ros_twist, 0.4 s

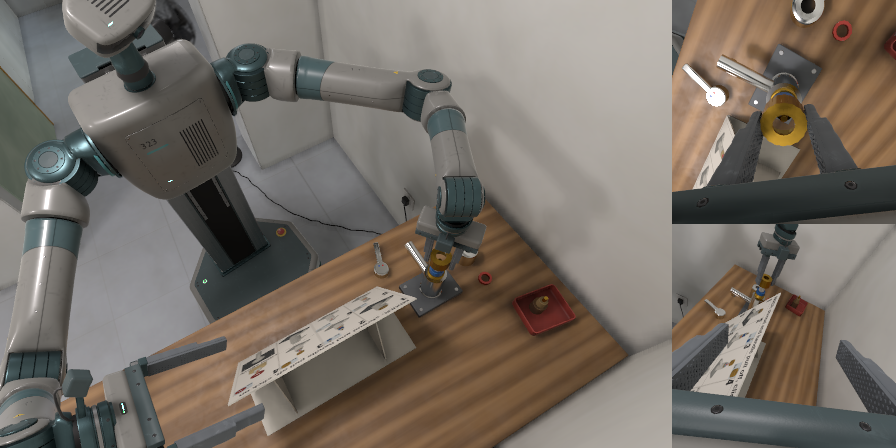R 693 -136 445, 12 88 -47, 96 2 28, 128. L 672 345 199, 0 0 -100, 87 49 0, 48. Base. Camera 905 -41 1078, -45 25 -86, 59 81 -8

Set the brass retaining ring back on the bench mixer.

right_twist: {linear: {x: 0.000, y: 0.000, z: 0.000}, angular: {x: 0.00, y: 0.00, z: 0.00}}
right_gripper: {position: 0.128}
left_twist: {linear: {x: 0.001, y: 0.000, z: -0.076}, angular: {x: 0.00, y: 0.00, z: 0.00}}
left_gripper: {position: 0.038}
cmd_vel: {linear: {x: 0.000, y: 0.000}, angular: {z: 0.000}}
